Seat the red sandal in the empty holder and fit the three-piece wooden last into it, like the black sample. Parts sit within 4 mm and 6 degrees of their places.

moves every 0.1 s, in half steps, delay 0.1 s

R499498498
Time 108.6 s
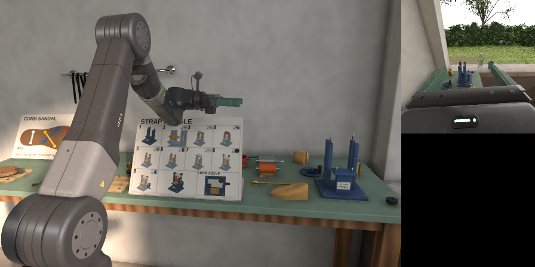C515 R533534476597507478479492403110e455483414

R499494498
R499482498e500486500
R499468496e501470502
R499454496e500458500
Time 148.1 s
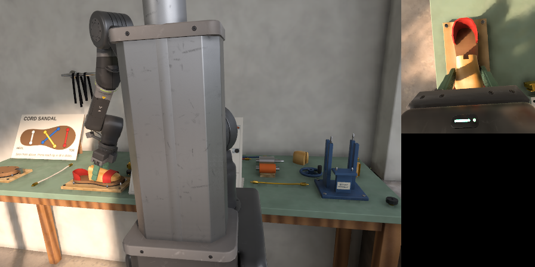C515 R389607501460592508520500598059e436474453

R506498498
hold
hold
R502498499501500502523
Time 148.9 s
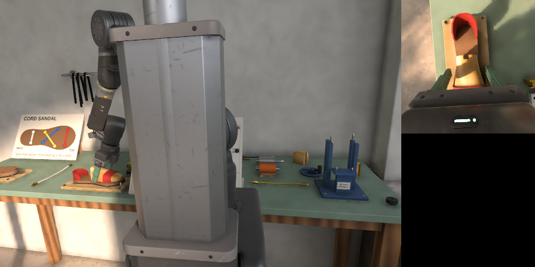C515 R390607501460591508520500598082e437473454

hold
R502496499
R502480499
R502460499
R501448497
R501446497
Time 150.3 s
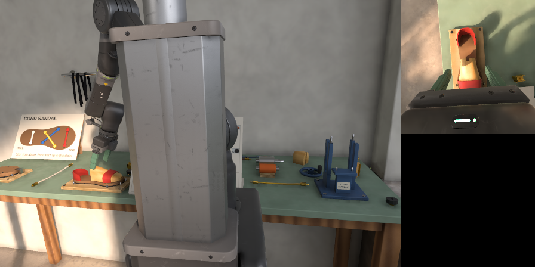C515 R391593501460591508521501598082e442464448

R512428542496508499500
R517418551496510499500
R526412559496510499500
R536414564496510499500
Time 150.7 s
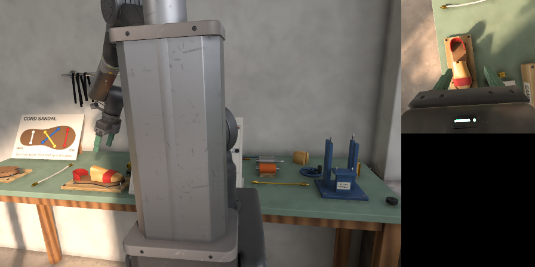C515 R393577511461592508526503596076e448459448

R547420565496510501500
R554426562496510501500
R566436558496510501500
R576444557499510503500
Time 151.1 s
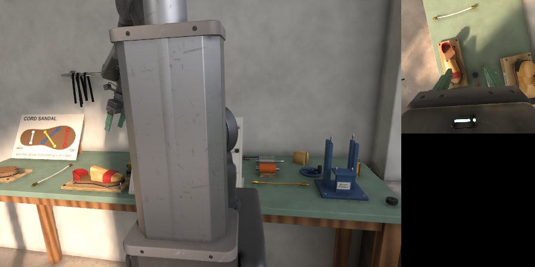C515 R404561525461592508534507594076e458455449

R588456551499510503500
R597470544499510503500
R602484536499510504500
R608494527501508504500
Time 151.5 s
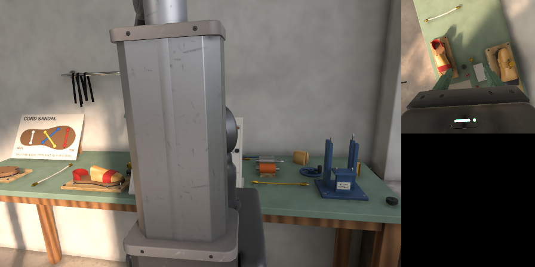C515 R423553537459591510541509591076e468453452

R612502520501508502500
R611506512501508502500
R611510505501508502500
R611514503503506501500
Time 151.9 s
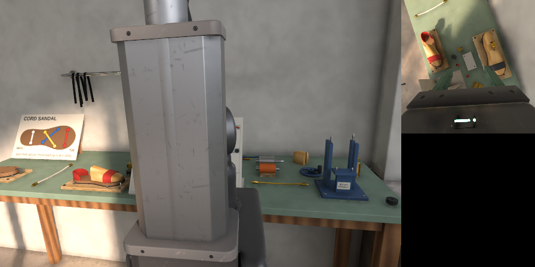C515 R447554541458590512546509588076e479451454

R610516501503506501500
R611518497501506502500
R613518496503506501500
R610520495502506499500
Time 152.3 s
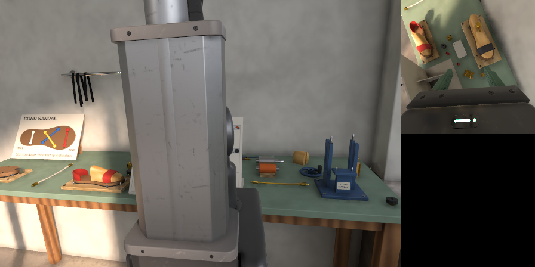C515 R472557541457589516550509586076e490450456

R609520493502508499500
R609520493501508502500
R609520491503506501500
R609522491502506499500
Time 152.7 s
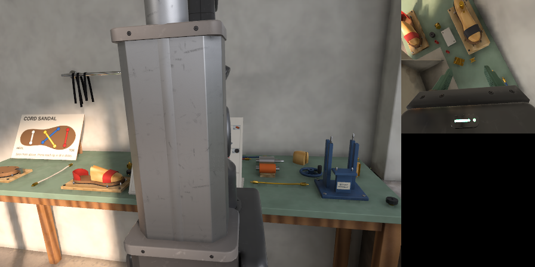C515 R496562540457588519554508584076e501451458

R608522489502506499500
R611522491502506499500
R611522491502508499500
R608524489502508499500
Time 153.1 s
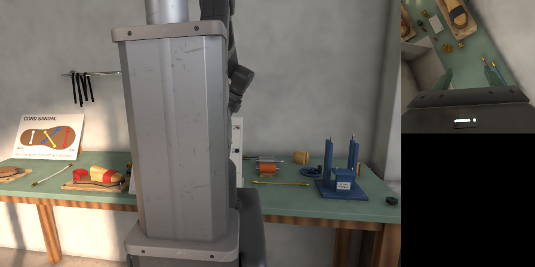C515 R520567539458588522558507581076e513454460

R606524488503506501500
R606524488503506501500
R608524489504506499500
R608524487504506499500
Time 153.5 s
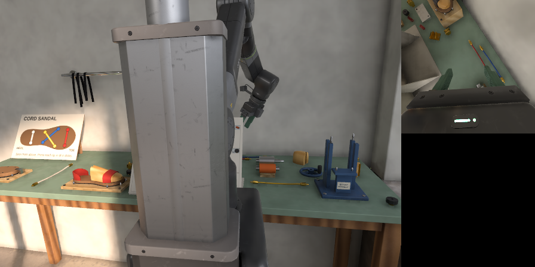C515 R544573537458587526562506578076e527459462

R608524487502508499500
R608526487502508499500
R606528488503506497500
R605528486503506497500
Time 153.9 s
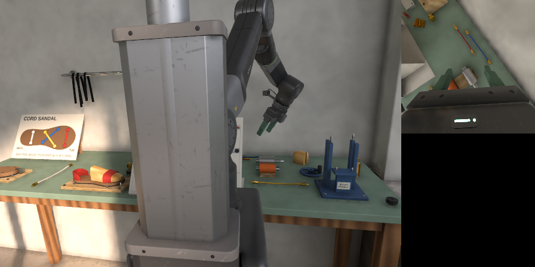C515 R568579534460587530566505575076e541467463

R605528486504506499500
R605528486504508499500
R605532486504508499500
R602532485504506499500
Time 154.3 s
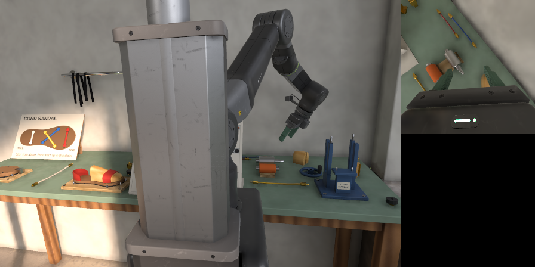C515 R592585532462586534570502572076e555477463

R594532486501506497500
R580530488501506497500
R558524491
R537516492502502499500
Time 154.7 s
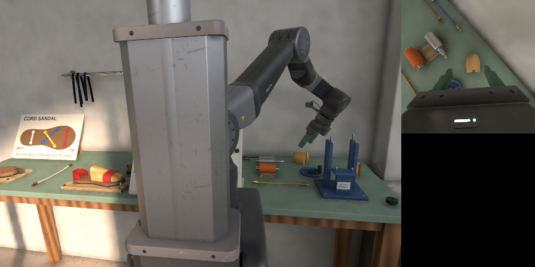C515 R612593529464586536572501569076e567490462

R518506496
hold
hold
hold
hold
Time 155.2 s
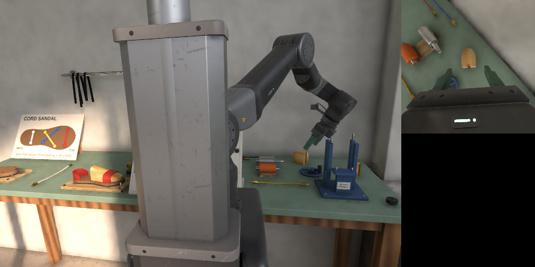C515 R615594528465586537573500569076e570494462

hold
R495498497
R493498498
hold
hold
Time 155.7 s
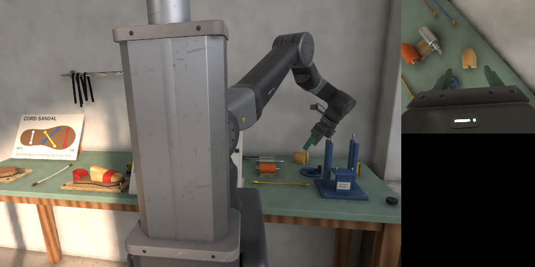C515 R615594528465586537573500569076e570494462

hold
R489508512502502499500
R478520524502504499500
R474532530500504500500
R479536526499504498500
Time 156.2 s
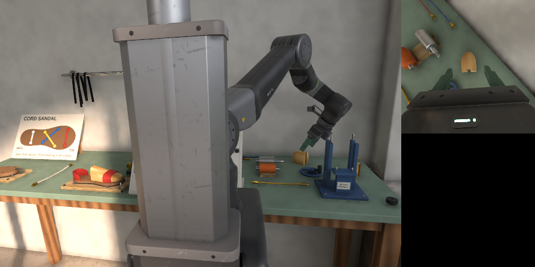C515 R612598532465586538574500567076e569494463

R488540515
R493538504
R497534499
R497522499
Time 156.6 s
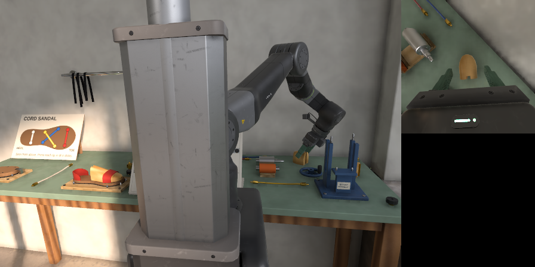C515 R610607535466586538575500566076e568500467

R497512499
hold
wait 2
R499498498500500500460
R499498498500500500460
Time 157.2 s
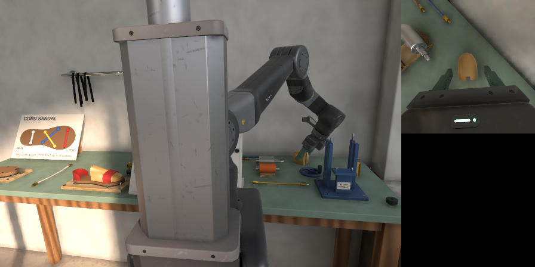C515 R610609535466586539575500566076e569502468

R497498499500500500460
R497496499500500500460
R497496499500500500460
R499498498502500499490
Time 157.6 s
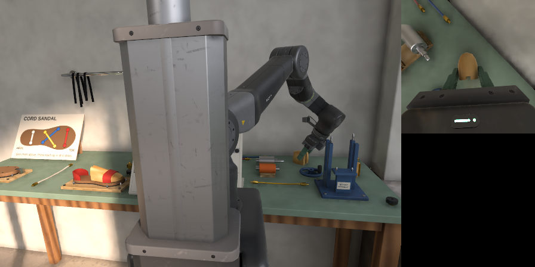C515 R610609535466586538575500566045e569502468

R497484499502500499490
R497460499500500500490
R492438501
R478428503
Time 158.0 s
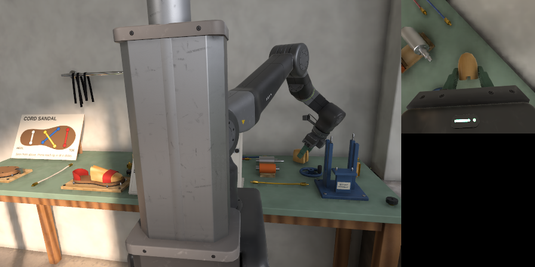C515 R610606535466586539575499566045e568500467

R454428507500496500500
R427434509500494500500
R409442511498494501500
R400450510498492501500
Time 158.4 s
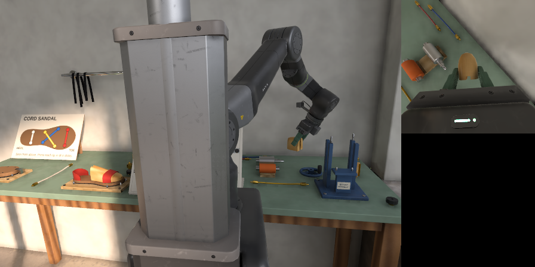C515 R600591537466586538574499568045e561486465

R397456507498492501500
R394460506498492501500
R394462504498492501500
R392466504498494501500
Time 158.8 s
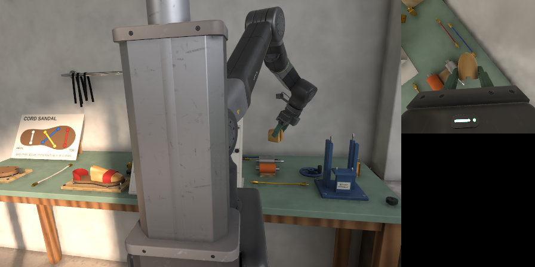C515 R578581539464586535570500572045e547473465

R392466504498494501500
R391468502498492501500
R393468502498492501500
R393468502498492501500
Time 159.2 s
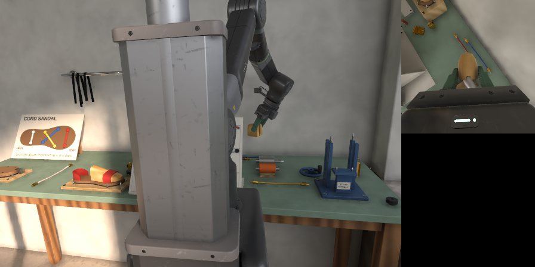C515 R555574540462587532566502575045e534463463

R392470500498492501500
R392470500498492501500
R392470500500492500500
R392470500500494500500
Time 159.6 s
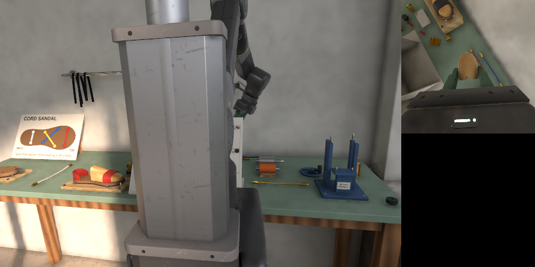C515 R532568540460587528562503579045e520456461

R392472498498494501500
R392472498498492501500
R392472498498492501500
R392472498500492500500
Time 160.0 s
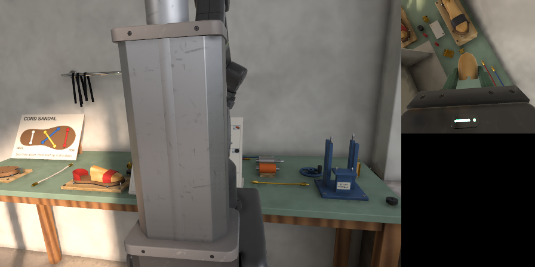C515 R508562541459588525557503582045e508451457

R393474495500492500500
R393474495501492502500
R393474495501494502500
R393476495498494501500
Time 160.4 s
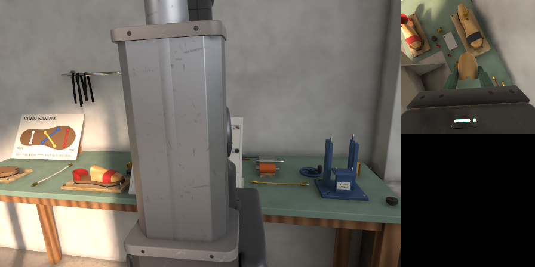C515 R484557540458588522552504585045e497448453

R392476494498492501500
R392476492501492502500
R393478489501492502500
R392480487501492502500
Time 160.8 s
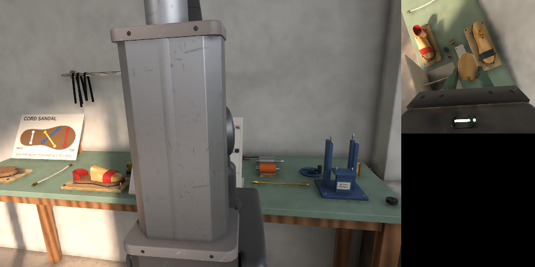C515 R460552539457588519548504588045e487447451

R394484485501492502500
R393488481501492502500
R393492476500492500500
R396498471500492500500
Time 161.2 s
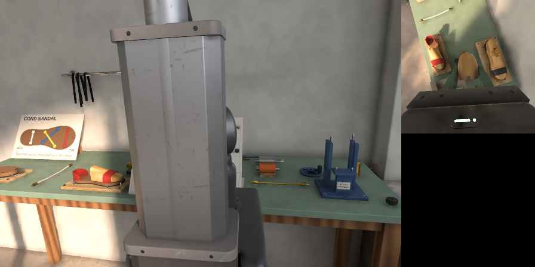C515 R436549536455588517542505591045e477448449

R398508464501490502500
R402520459501490502500
R409532454501490502500
R418544449503490503500
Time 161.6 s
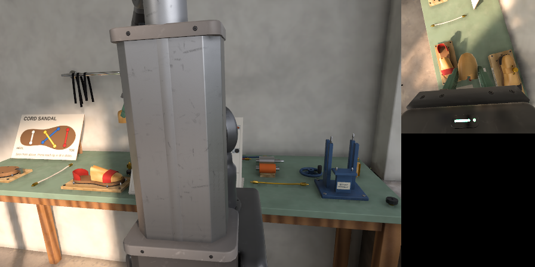C515 R413551529454588513536504593045e467450447

R425556447503490503500
R431562445503490503500
R439570444503492501500
R446574444505492503500
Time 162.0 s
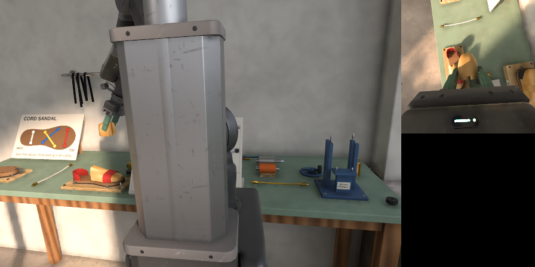C515 R396564518452587511529503596045e457454446

R452572444505492503500
R460566448504492501500
R469552458503494501500
R480536471503496501500
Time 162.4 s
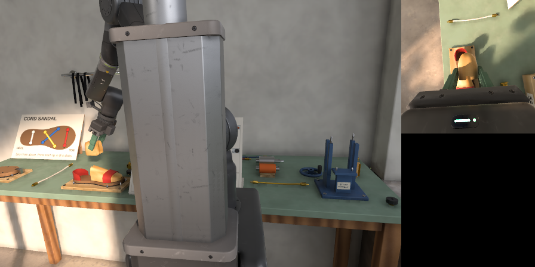C515 R385580507451586511523500597045e447460446

R490520482
hold
hold
hold
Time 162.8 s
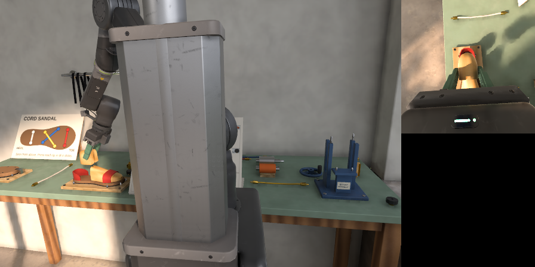C515 R381586503450586512521499598045e443462446

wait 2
R504498499
hold
R504498499
hold
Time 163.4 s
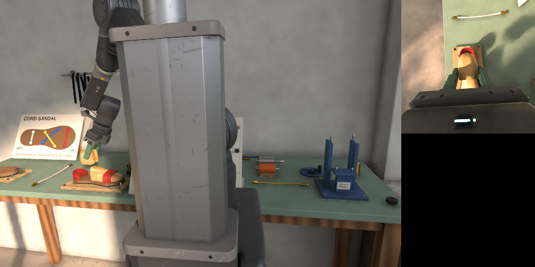C515 R382586503450586511521499598045e443462446

hold
R481506500
R461516504499498503500
R467532502
R485542501
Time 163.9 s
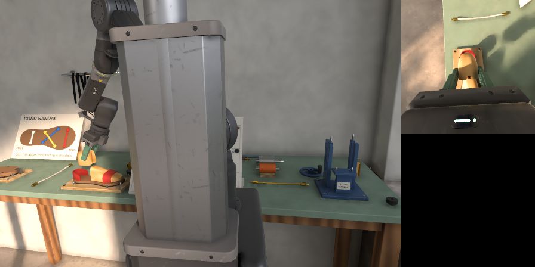C515 R377587503450586511520500598045e441465447

R496548499
R497548499
R496540501
R492530501
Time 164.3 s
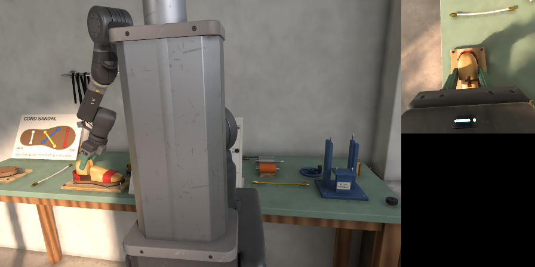C515 R375598504449586510520500598045e436472451

R488516502
R485506501
R490498501
hold
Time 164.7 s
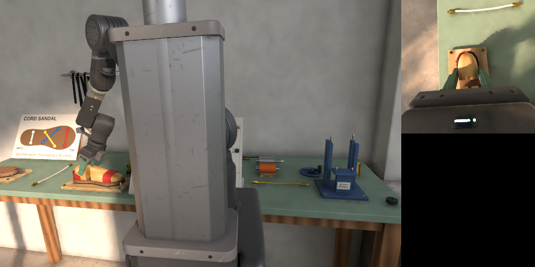C515 R372603505449586510520500598045e433476453

R501498497
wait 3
R501498497500500500523
hold
hold
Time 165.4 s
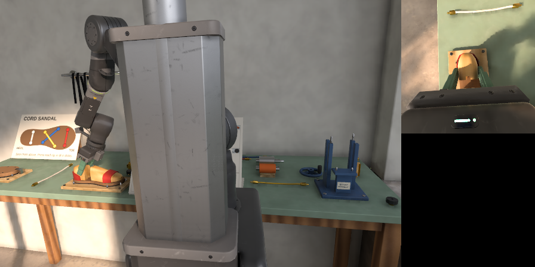C515 R371603505449586510520500598045e433476453

hold
hold
hold
R502490499
R502474499
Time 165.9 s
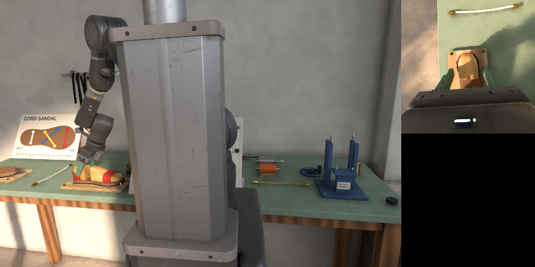C515 R371603504449586510520500598068e433476453

R502460499
R501454497
R501460497
R501468497
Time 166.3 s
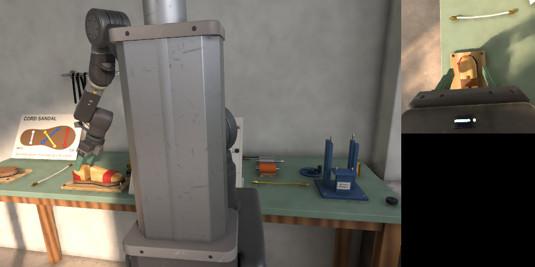C515 R372596505449586510520500598068e435472450

R501482497
hold
hold
R502498499
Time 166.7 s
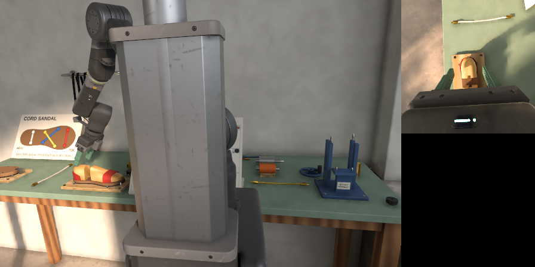C515 R371592504449586510520500598068e436469449

hold
R509494508499496498482
R522490522499488496500
R537486541496478495500
R552482554494470494500
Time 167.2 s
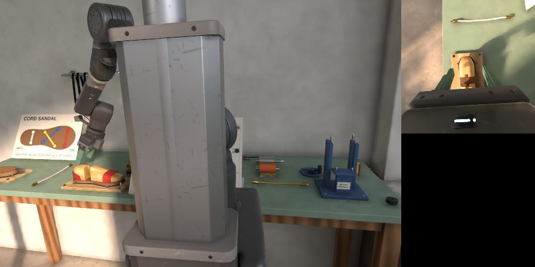C515 R373591507450586508516500599068e438470450

R563482561494466494500
R573486562494464496500
R582492557494462496500
R591494552495462497500
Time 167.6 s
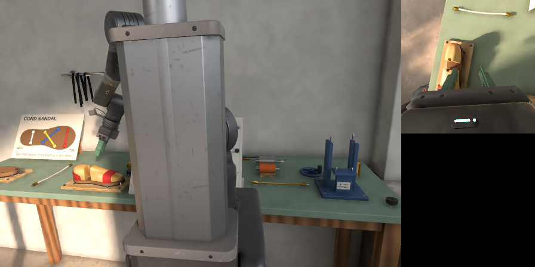C515 R386588520454588492491504600050e445473461

R599498543496462499500
R604498535496464499500
R607498525496466499500
R611496516498466501500
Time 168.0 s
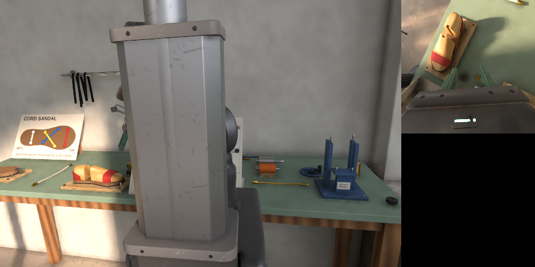C515 R408587530460588476464508593050e455479472

R614496506498466501500
R614496500498468501500
R613496496498470501500
R613494492498470501500
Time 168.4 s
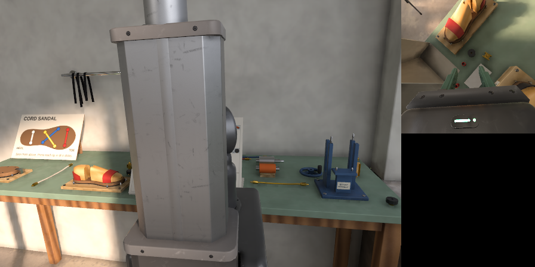C515 R432587533466588466441509581050e466480478

R614496487498470501500
R614496483498470501500
R614496483500470500500
R614498481500470500500
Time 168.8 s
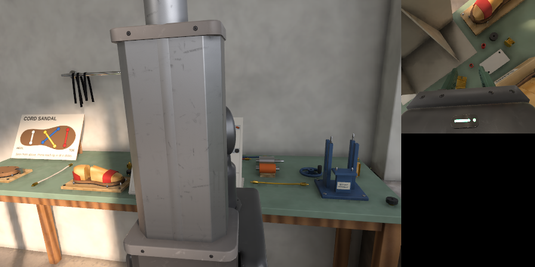C515 R457586531474587458425509565050e476479481

R612498482498470501500
R612498482498470501500
R614498481498470501500
R613498479500472500500
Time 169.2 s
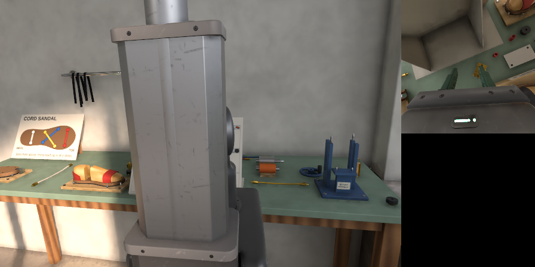C515 R482586527483586452412509546050e486477482

R613498479500472500500
R613498479498470501500
R613500479498470501500
R611500480500472500500
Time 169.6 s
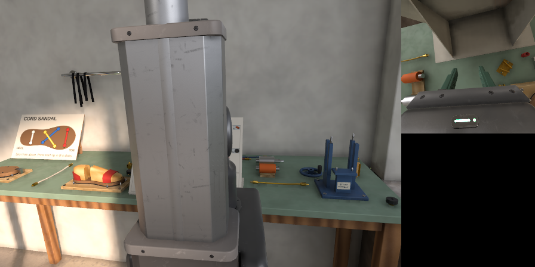C515 R507585523493586449404507526050e496477482

R611498480500472500500
R614498481498470501500
R614500483498470501500
R612500482500472500500
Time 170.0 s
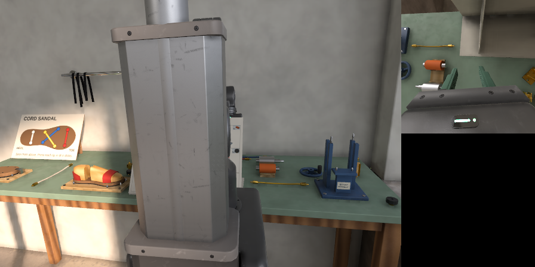C515 R531585519503585447400506504050e507477482

R612500482500472500500
R613498484498470501500
R613500484498470501500
R613500484500472500500
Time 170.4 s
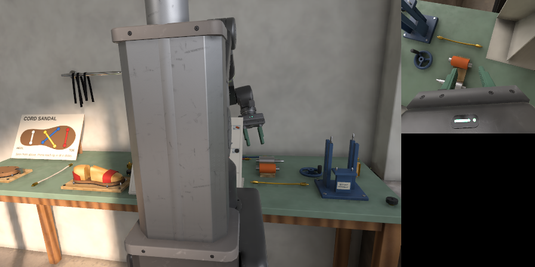C515 R556585515513584448402504483050e518478481

R613500484500472500500
R611500484500470500500
R611500484500470500500
R611500486500470500500
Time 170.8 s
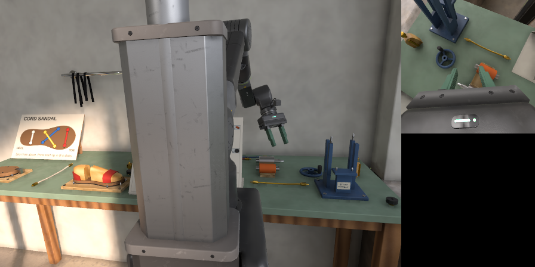C515 R581586512523584451408503462050e530479479

R613502486500470500500
R613504486500470500500
R611504486500470500500
R609506487500470500500
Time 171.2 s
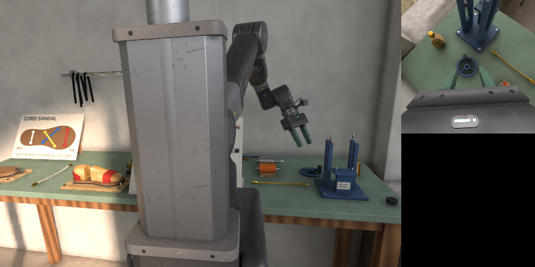C515 R606586509532584457418501442050e541483476

R606508488499472498500
R595510487499474498500
R577510491501478497500
R553506495501484497500
